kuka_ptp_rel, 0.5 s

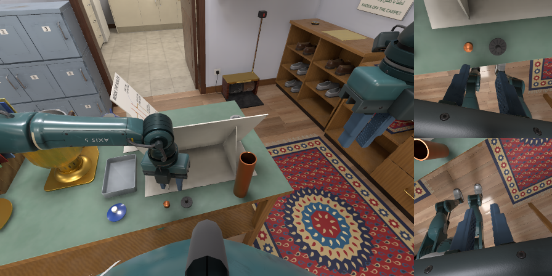R joints 106 65 -81 124 -70 106 -119, 342 -258 380, 0 0 -100, 1 -100 0, 22. L joints 81 33 -100 109 -102 78 -109, 400 102 136, 0 0 -100, -11 -99 0, 37. Torso joints 480. Base. Head 0 45. Camera 111 0 611, 71 0 -70, 0 -100 0

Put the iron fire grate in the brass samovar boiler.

R: PTP_REL {A1 0.02, A2 -0.05, A3 0.01, A4 0.03, A5 0.02, A6 0.01, A7 0.08}
L: PTP_REL {A1 -4.88, A2 -7.56, A3 -2.05, A4 -9.29, A5 -3.82, A6 -3.71, A7 -1.08}
